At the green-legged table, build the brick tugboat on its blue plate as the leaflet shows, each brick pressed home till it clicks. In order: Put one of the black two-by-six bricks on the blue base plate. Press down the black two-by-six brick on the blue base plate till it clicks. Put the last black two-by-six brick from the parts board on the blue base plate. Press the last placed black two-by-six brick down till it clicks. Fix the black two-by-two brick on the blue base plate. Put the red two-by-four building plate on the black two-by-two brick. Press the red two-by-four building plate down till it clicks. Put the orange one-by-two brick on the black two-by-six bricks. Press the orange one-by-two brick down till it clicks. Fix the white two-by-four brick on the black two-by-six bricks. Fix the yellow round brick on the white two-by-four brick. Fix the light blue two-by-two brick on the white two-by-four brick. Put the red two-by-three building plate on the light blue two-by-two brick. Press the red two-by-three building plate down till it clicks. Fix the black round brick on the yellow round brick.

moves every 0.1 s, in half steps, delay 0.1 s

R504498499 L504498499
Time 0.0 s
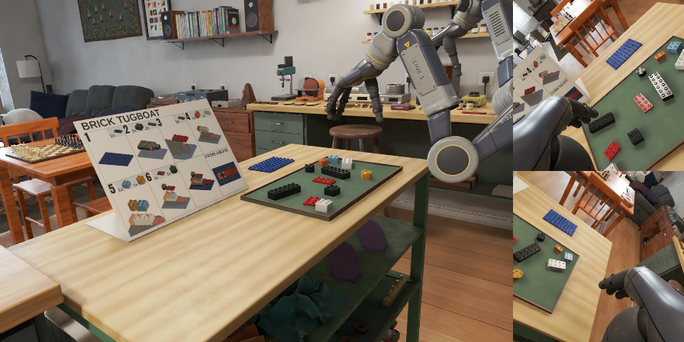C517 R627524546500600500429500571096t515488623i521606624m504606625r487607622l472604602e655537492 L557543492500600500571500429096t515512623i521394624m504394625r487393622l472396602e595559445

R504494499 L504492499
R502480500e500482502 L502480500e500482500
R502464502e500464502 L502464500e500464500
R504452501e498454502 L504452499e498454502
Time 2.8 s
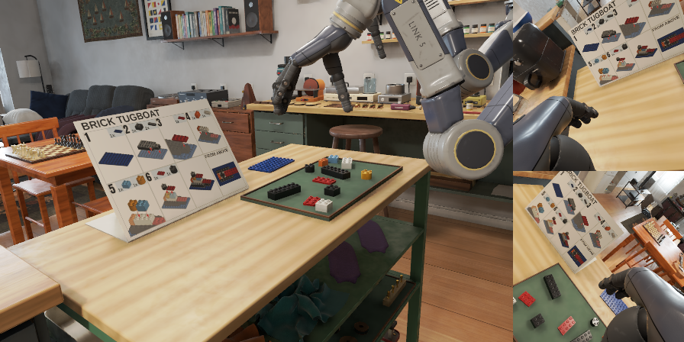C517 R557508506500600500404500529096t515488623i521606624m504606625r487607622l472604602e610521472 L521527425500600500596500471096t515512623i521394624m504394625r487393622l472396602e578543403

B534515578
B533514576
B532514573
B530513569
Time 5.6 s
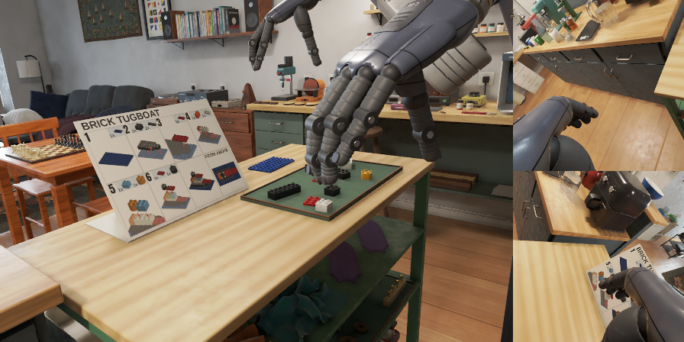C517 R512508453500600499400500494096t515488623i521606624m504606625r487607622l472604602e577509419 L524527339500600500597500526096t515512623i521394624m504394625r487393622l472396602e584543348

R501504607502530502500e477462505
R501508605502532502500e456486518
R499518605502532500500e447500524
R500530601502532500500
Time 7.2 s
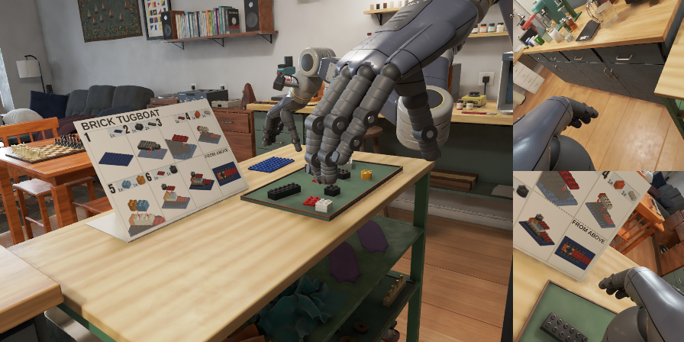C517 R511564508500600500435500576096t515488623i521606624m504606625r487607622l472604602e573535431 L524527339500600500597500526096t515512623i521394624m504394625r487393622l472396602e584543348

R502562514500508500500
R501542510
R501520506
hold
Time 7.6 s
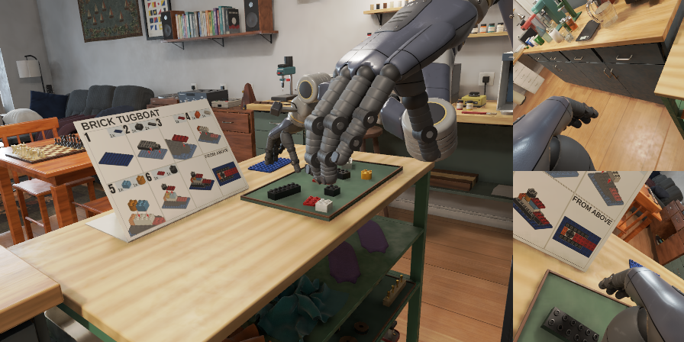C517 R511577511501600500439500579096t515488623i521606624m504606625r487607622l472604602e577541433 L524527339500600500597500526096t515512623i521394624m504394625r487393622l472396602e584543348

R502498502
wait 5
R502498502
hold
hold
hold
hold
Ri501500500r500492501l500499501
Ri502500500m501500500r500462496l502480507
Ri502500500m502500500r502437471l505448498
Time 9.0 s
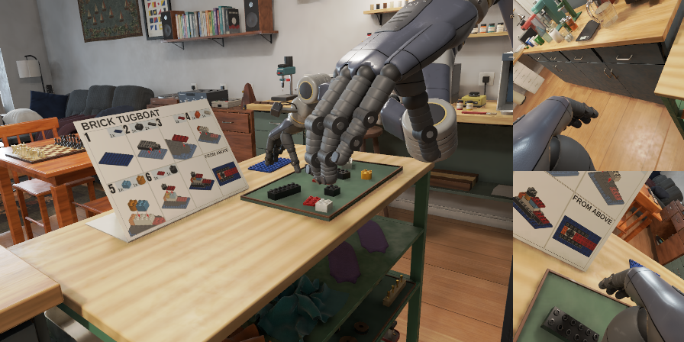C517 R512577511500600500439500579096t515488623i521606624m504606625r488605622l472604602e577542433 L524527339500600500597500526096t515512623i521394624m504394625r487393622l472396602e584543348

Rr502447450l507438471
Rr502474452l505459452
Rr501496473
Rl500500483
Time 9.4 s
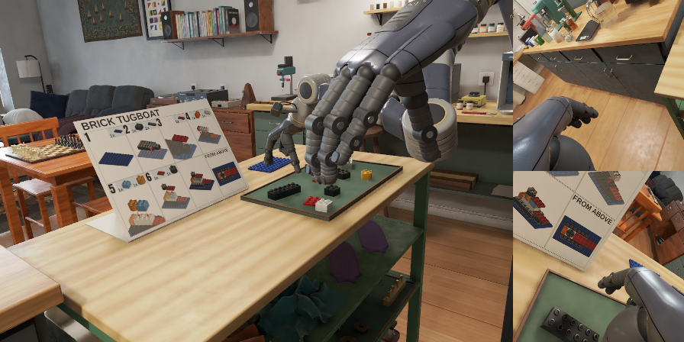C517 R512577511500600500439500579096t515488623i523606624m506606625r490540576l479538578e577542433 L524527339500600500597500526096t515512623i521394624m504394625r487393622l472396602e584543348

hold
R503506504t500508501i501489501m500492500r500500499l501501498
R503516504t500512501i501485501m500488500
R505530503t500512501i500487500m500488500
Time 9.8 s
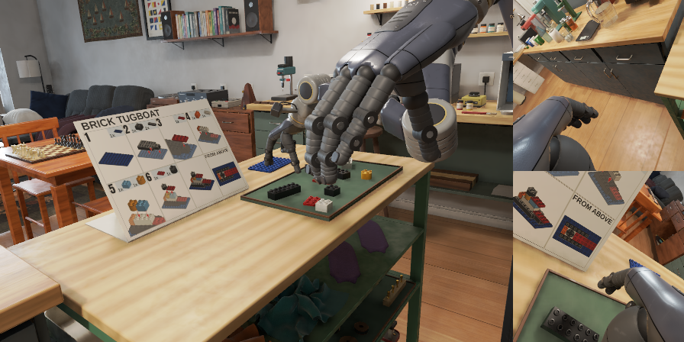C517 R512577511500600500439500579096t515490624i523602625m506604625r490540567l479539561e577542433 L524527339500600500597500526096t515512623i521394624m504394625r487393622l472396602e584543348

R505542503t500512500i500489500m500488500
R504548501500502500500t500513500i500489500m500488500
R502548502t500512500i500495500m500488500
R502542502t500505500i500495500m500495500
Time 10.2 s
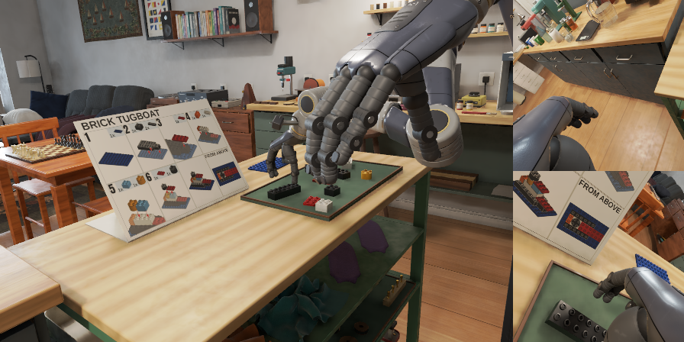C517 R512586512501600500439500579065t515506624i524585625m506588625r490540566l479539560e581545435 L524527339500600500597500526096t515512623i521394624m504394625r487393622l472396602e584543348

R502534502t500504500m500496500e507506503
R502522502t500506500i500495500m500497500r500500499l500500499e502500500
Rt500502500i500499500m501498500
Rt500508499i500496499m500495499r500500499
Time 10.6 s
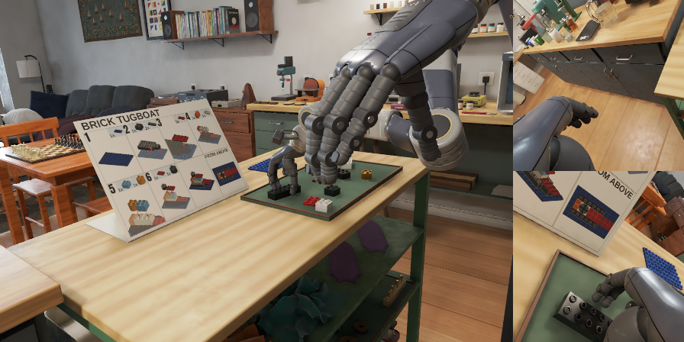C517 R512594512500600500439500579049t515515624i524579625m506580625r490540566l479539560e583547436 L524527339500600500597500526096t515512623i521394624m504394625r487393622l472396602e584543348

Rt500498500i500501500m501500500r500500501
Rm500501500r500500501
hold
hold
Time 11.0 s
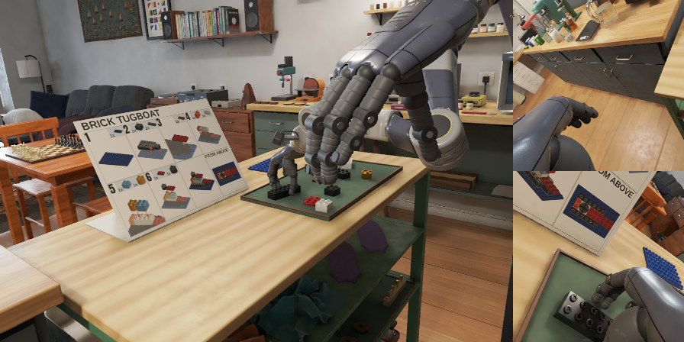C517 R512594512500600500439500579048t515516624i524579625m507579625r490540566l479539559e583547436 L524527339500600500597500526096t515512623i521394624m504394625r487393622l472396602e584543348

Rt500509500i500491500m500491500
Rt500512500i500488500m500488500
Rt500512500i500488500m500488500
Rt500511500i500487500m500488500
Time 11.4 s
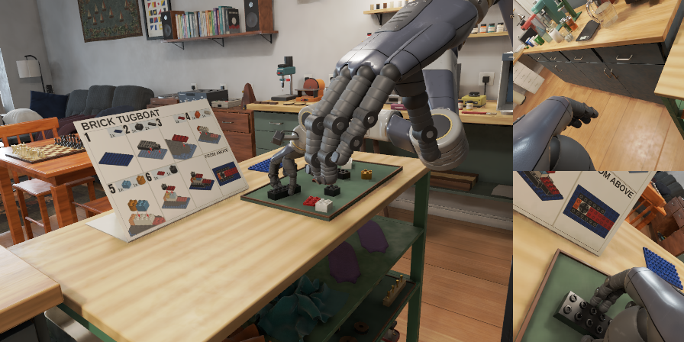C517 R512594512500600500439500579032t515523624i524570626m506570625r490540566l479539559e583547436 L524527339500600500597500526096t515512623i521394624m504394625r487393622l472396602e584543348

Rt500499500i500499500m500499500
Rt501505499i499498499m500499499r500500499
Rt501512496i499497498m500497497r500500497l500500498
Rt502516496i499494498m499494498
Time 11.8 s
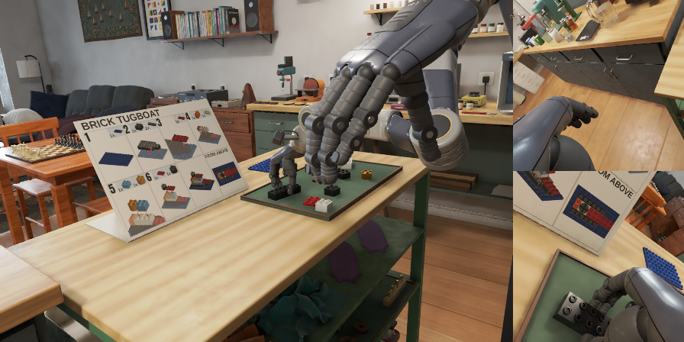C517 R512594512501600500439500579029t515524625i524567626m507568626r490540566l479539559e583547436 L524527339500600500597500526096t515512623i521394624m504394625r487393622l472396602e584543348

R500494502t501514496m499494498r500500497l501500497
R502480502t501514497i499491498m499492498r500500497
R502464502r500500497l501501498
R501450504r500500497l500500498
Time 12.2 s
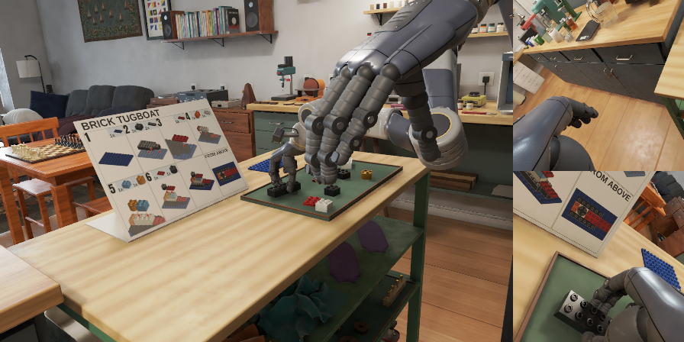C517 R512591512501600500439500579027t515525624i524567625m506567625r490540562l479539556e582547435 L524527339500600500597500526096t515512623i521394624m504394625r487393622l472396602e584543348

R501454508
R500468516t501515496i499493498r500501497l500500498
R500482516
hold
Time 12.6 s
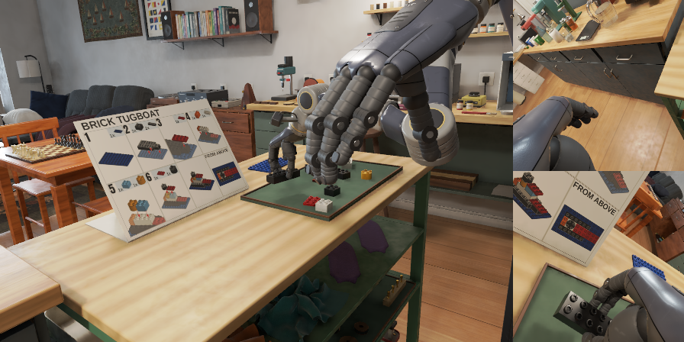C517 R512582514501600500439500579027t515525624i524567625m506567625r490540559l479540553e578544435 L524527339500600500597500526096t515512623i521394624m504394625r487393622l472396602e584543348

Rr500501498l500501498
hold
hold
R499494518500498502500r499501499l500501499
R497488539
